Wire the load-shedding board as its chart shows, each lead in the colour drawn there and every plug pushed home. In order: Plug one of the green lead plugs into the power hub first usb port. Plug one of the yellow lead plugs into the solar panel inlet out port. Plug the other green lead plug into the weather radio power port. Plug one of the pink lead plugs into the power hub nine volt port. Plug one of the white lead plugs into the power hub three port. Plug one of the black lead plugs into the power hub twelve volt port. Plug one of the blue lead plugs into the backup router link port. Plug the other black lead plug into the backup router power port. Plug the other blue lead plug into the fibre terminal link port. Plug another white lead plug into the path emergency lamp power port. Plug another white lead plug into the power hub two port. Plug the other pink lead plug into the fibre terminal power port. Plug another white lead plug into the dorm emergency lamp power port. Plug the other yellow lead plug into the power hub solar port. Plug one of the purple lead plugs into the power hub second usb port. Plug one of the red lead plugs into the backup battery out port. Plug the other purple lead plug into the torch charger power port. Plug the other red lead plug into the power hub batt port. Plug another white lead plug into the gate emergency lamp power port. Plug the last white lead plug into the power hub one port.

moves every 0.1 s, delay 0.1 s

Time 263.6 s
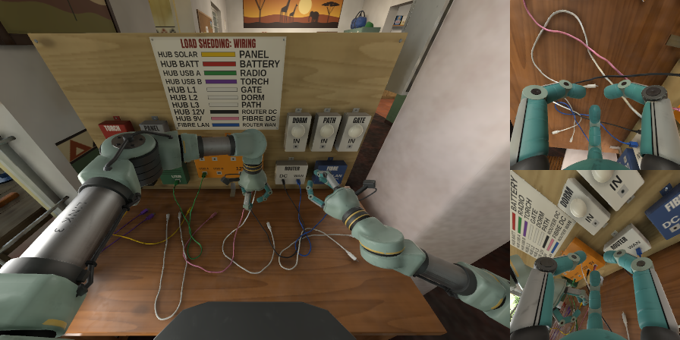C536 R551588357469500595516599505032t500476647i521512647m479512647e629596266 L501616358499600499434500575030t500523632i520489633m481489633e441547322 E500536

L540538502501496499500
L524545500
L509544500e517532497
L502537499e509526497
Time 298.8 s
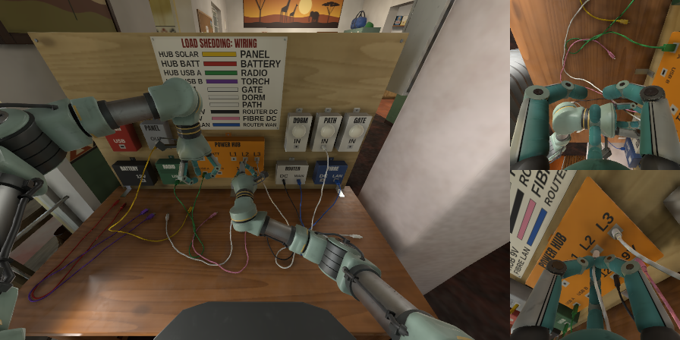C536 R490599392496491600517598509000t500491645i506504644m494505644e556612304 L458584355500600499450500586026t500521633i518490632m482490633e405531309 E500536

hold
R501499504
R502499507
R502499509
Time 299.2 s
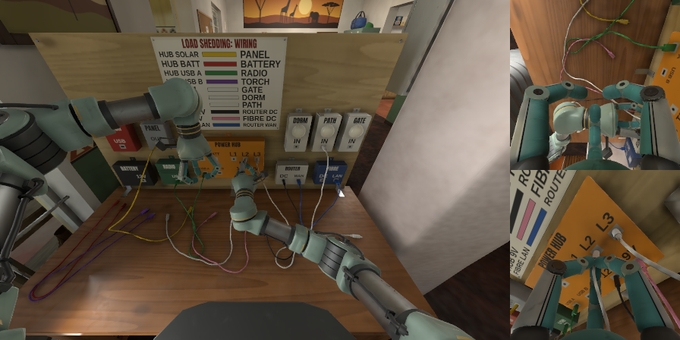C536 R490599393496491600517598509000t500491645i506504644m494505644e556612304 L458584355500600499450500586026t500521633i518490632m482490633e405531309 E500536

R502498510
R503498512
R503499513
R504499512
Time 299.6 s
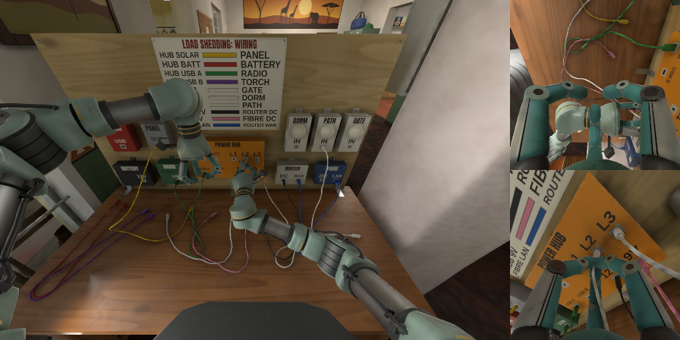C536 R489599394495491600517598509000t500491644i506504643m494505644e555611306 L458584355500600500450500586026t500521633i518490632m482490633e405531310 E500536

R503499508
R503499505
R503499501
R503499498
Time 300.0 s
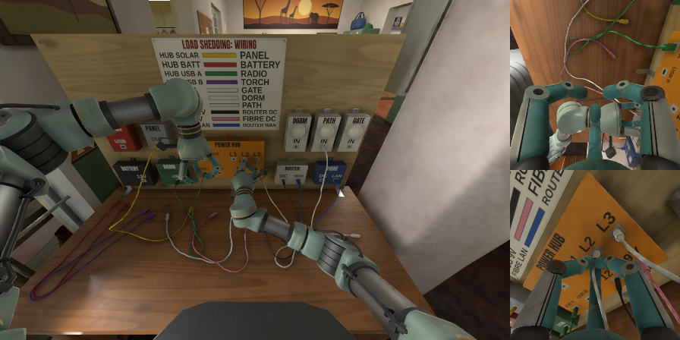C536 R490599395495491600517598509000t500491644i506504643m494505644e555611306 L458584355500600500450500586026t500521633i518490632m482490633e405531310 E500536

R503499497
R502498497
hold
hold
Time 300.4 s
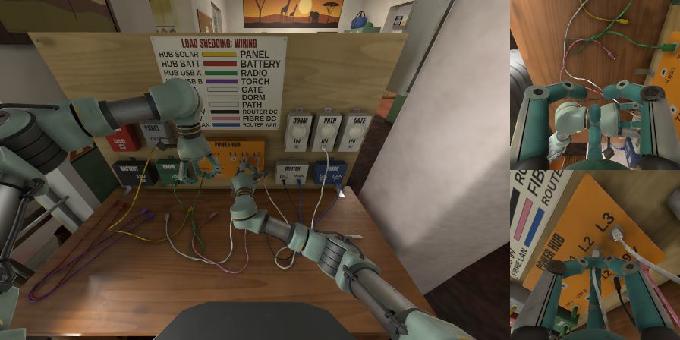C536 R490599394496492600517598509000t500491644i506504644m494505644e556611304 L458585355500600499450500586026t500521633i518490632m482490633e405531309 E500536

hold
hold
hold
R501498497
hold
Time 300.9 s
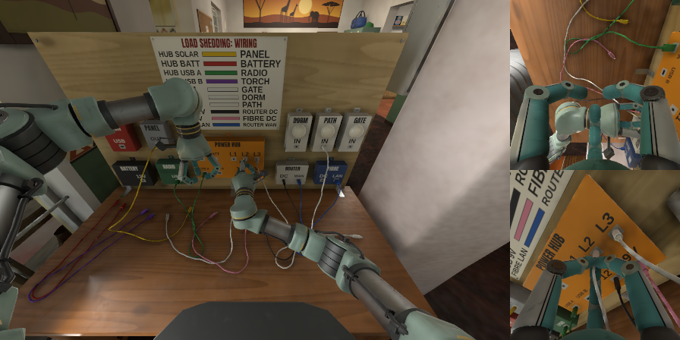C536 R490599393496492600517598509000t500491645i506504644m494505644e556611304 L458584355500600499450500586026t500521633i518490632m482490633e405531309 E500536

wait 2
R501498499t500510495i488493492m512492492
R501498500t500500498i498498497m502498497
Rt500489501i510505502m490505502
R501498498t500486502i514508503m486507503
R501494491t500487502i515509503m485508503
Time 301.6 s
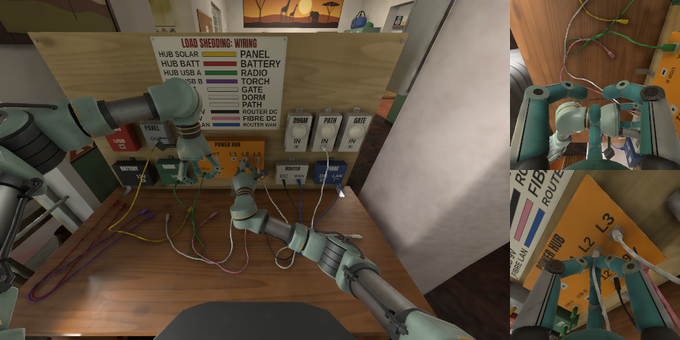C536 R490598394496491600517598509010t500485645i510506644m490506644e556611304 L458584355500600499450500586026t500521633i518490632m482490633e405531309 E500536

R502489482i509505502m491505502
R504480470t500498500i503502500m497502500
R508474463500499500500e513506495
R521474460499497500500e528505494
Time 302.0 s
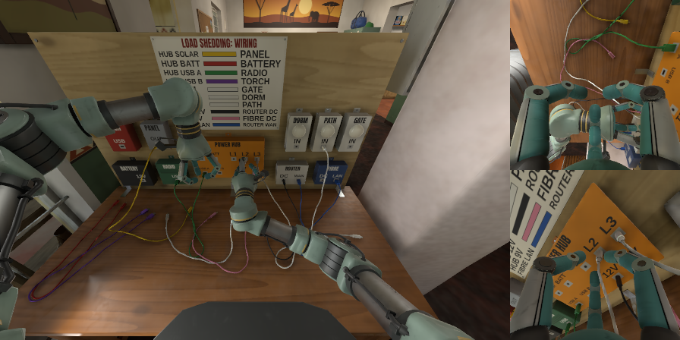C536 R491595387496492600517598509033t500475646i521512646m479512647e558613302 L458585355500600499450500586026t500521633i518490632m482490633e405531309 E500536

R536479462498495499500
R550487465498493499500
R557493469498492500500
R559495472498492500500
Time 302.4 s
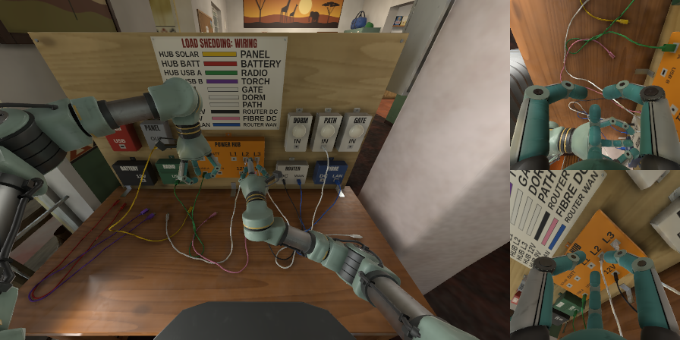C536 R503588375489494599517598508033t500476646i521512646m479512646e577614298 L458584355500600499450500586026t500521633i518490632m482490633e405531309 E500536

R559496472497492500500
R559496473497491499500
R558497473497491499500
R554497474498492499500
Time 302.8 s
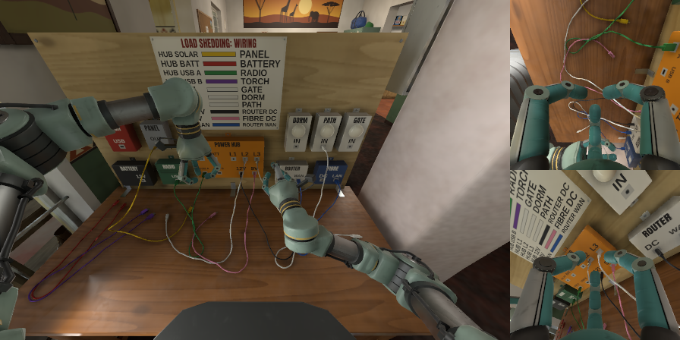C536 R522588366479497598517598506033t500476646i521512646m479512646e603609289 L458584355500600499450500586026t500521633i518490632m482490633e404531309 E500536

R549497476498493500500
R539497481498494500500
R528497486
R516498492499497500500
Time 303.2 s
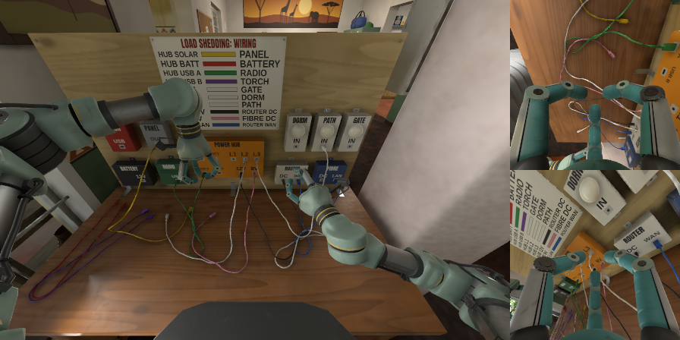C536 R538587358471500596517598505033t500476646i521512646m479512646e621599277 L457584355500600499450500586026t500521633i518490632m482490633e404531309 E500536

hold
hold
hold
hold
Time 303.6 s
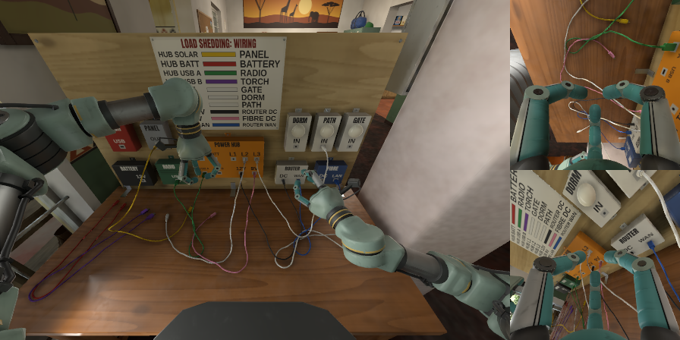C536 R541587357469501595517599505033t500476646i521512646m479512646e623597275 L457584355500600499450500586026t500521633i518490632m482490633e404531309 E500536

hold
hold
R499499499
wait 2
R491499506 L499507502501505500500t500502500i502499500m498499500
R481499514 L499517506501511500500
R467499523 L499531512500518500500
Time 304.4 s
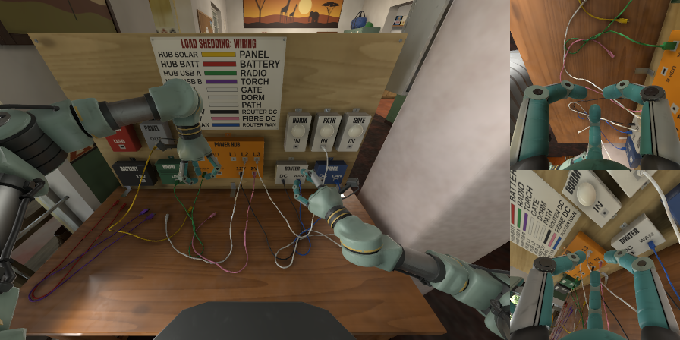C536 R538587359469500595516599505033t500476646i521512646m479512646e621599278 L457587356500600500454500589028t500522633i519489632m481489633e404533310 E500536

R457499527 L499540517500523500500i501499500
R446500520 L499548520500527500500
R441499508501501500500 L499552521501530499500
R443499490 L499555521501531499500
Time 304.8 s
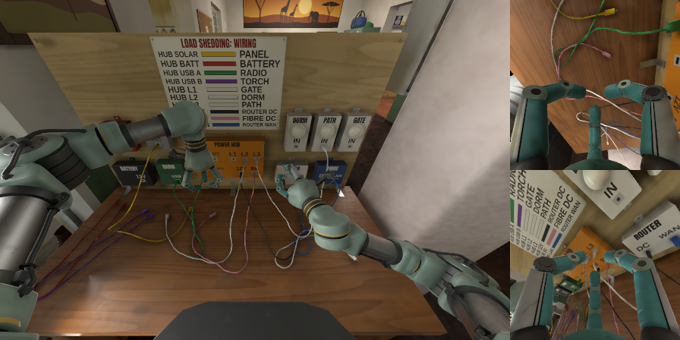C536 R522588366469500595517598505033t500476646i521512646m479512646e605605290 L457602362500600500483500598030t500523633i520488632m480489633e407547313 E500536

R450498476 L499556520501530500500
R462498473 L499557518501527500500
R473498477e471513505 L500556515501523500500
R485499486 L500554510501516500500
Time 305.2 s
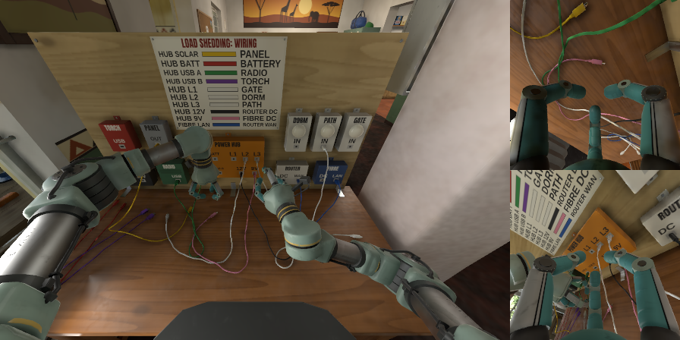C536 R508587359470500595517598505033t500476646i521512646m479512646e590613294 L457622369500600500516500599030t500523633i520488632m480489633e412564316 E500536

R493499492 L500549505501509500500
L501539502
L501528500
L501516499
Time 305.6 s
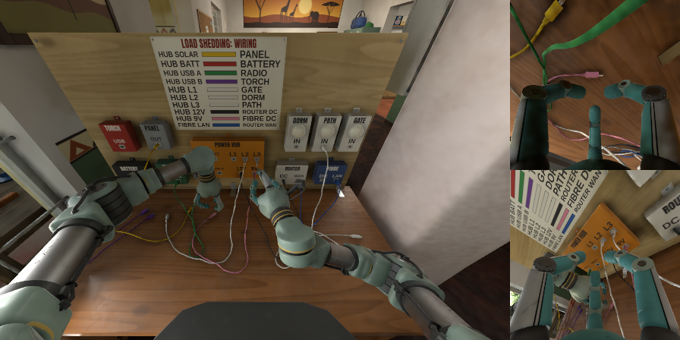C536 R506588358470500595517598505033t500476646i521512646m479512646e588614294 L457636371500600500523500597030t500523633i520488632m480489633e414573315 E500536

hold
hold
hold
hold
L500498499500494500500
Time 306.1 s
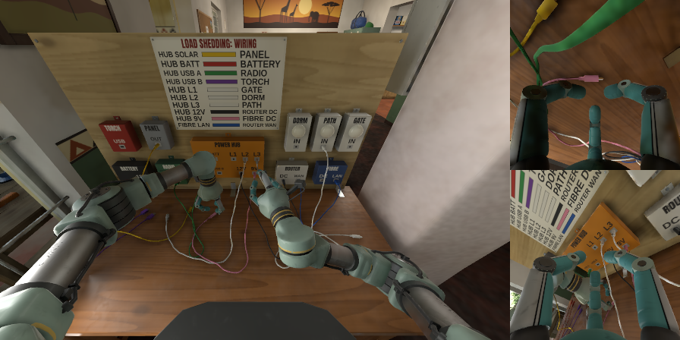C536 R506588358470500595517598505033t500476646i521512646m479512646e588614294 L457639371500600500523500597030t500523633i520488632m480489633e414576315 E500536

L501498499500487500500
L502498499500478500500e504494503
L503499499500471500500
L503499500500466500500
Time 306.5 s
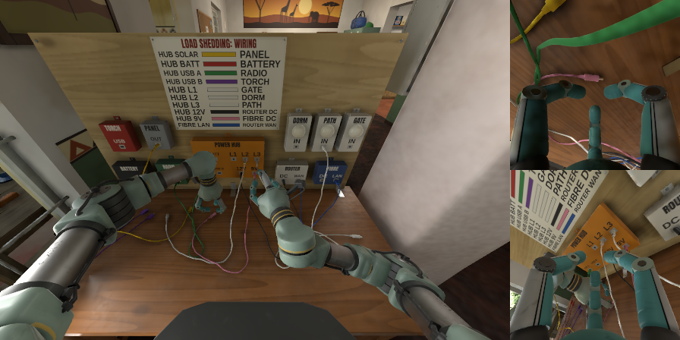C536 R506588358470500595517598505033t500476646i521512646m479512646e588614294 L458639371500600500507500600030t500523633i520488632m480489633e414575315 E500536

L503498500500464500500
L504498500500463500500
L504498500500462500500
L504498500500464500500
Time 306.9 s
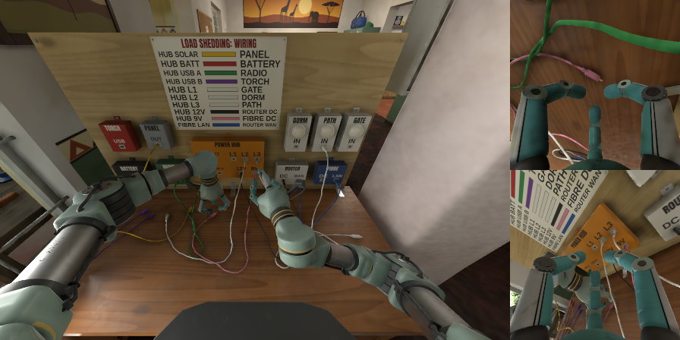C536 R506588358470500595517598505033t500476646i521512646m479512646e588614294 L459639372500600500459500591030t500523633i520488632m480489633e416572316 E500536

L503498500500466500500
L502499499500473500500
L501499499500480500500
L501499499500488500500
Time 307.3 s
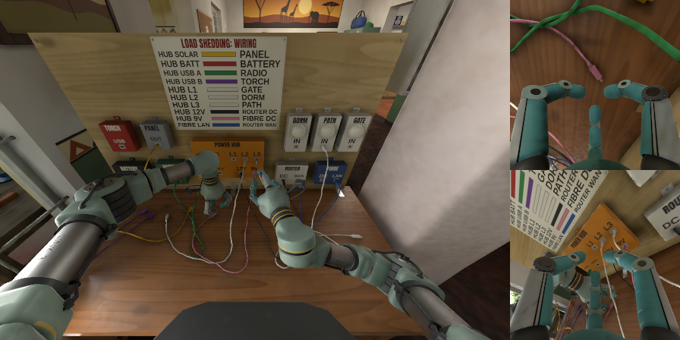C536 R506588358470500595517598505033t500476646i521512646m479512646e588614294 L460639372500600500431500572030t500523633i520488632m480489633e416571316 E500536

hold
hold
hold
hold
L496508497
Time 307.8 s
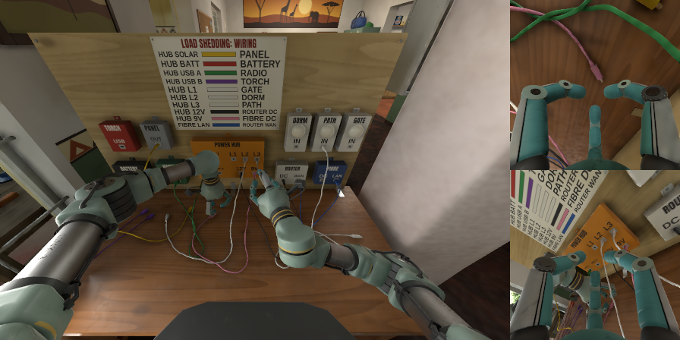C536 R506588358470500595517598505033t500476646i521512646m479512646e588614294 L460639372500600500427500568030t500523633i520488632m480489633e417571317 E500536

L492519496
L490527496
L491528497
L495524497
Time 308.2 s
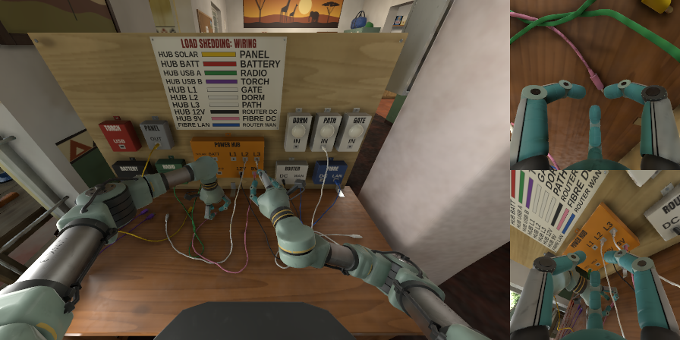C536 R506588358470500595517598505033t500476646i521512646m479512646e588614294 L457647371500600500427500568030t500523633i520488632m480489633e416576315 E500536

L498518498
hold
L500503499
hold
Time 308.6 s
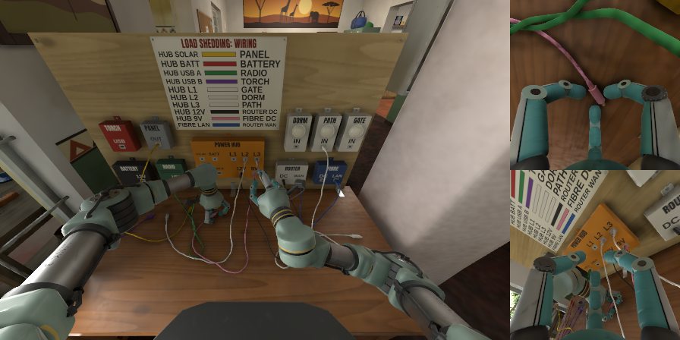C536 R506588358470500595517598505033t500476646i521512646m479512646e588614294 L457652371500600500427500568030t500523632i520488632m480489632e416579315 E500536

Lt500496500i497502500m503502500
Lt500495500i496502500m504502500
hold
Lt500497501i496502501m504502501
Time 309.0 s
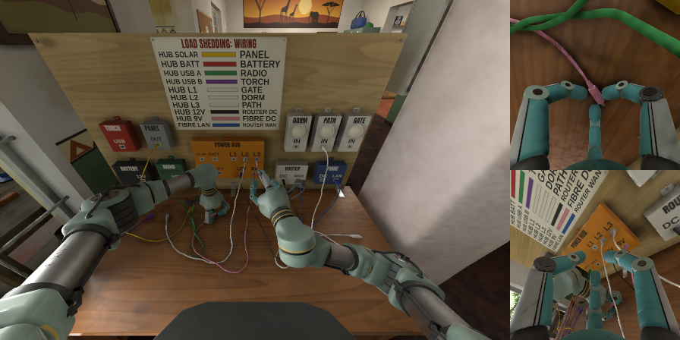C536 R506588358470500595517598505033t500476646i521512646m479512646e588614294 L456652372500600500427500568022t500518632i517490632m483490632e416579315 E500536

Lt500497501i497502501m504502501
Li496502501
Lt500496500i496503500m504503500
Lt500501500i501500500m504503500
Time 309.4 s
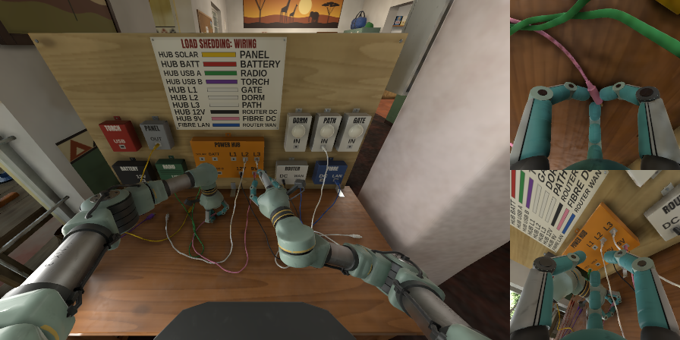C536 R506588358470500595517598505033t500476646i521512646m479512646e588614294 L457652372500600500427500568015t500516633i514492633m487492633e416579315 E500536

Lt500501500i500501500m500501500
Lt500498498i496502497m503502497
Lt500494497i492504496m505503496
Lt500493496i491505494m508505494
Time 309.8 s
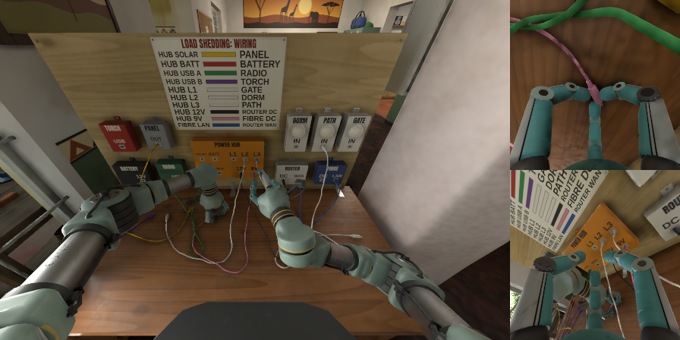C536 R506588358470500595517598505033t500476646i521512646m479512646e588614294 L457652372500600500427500568013t500516632i512492632m488493632e416579315 E500536

Li494505496m507505495
Lt500494497i496505497
hold
Li497505498m505506496
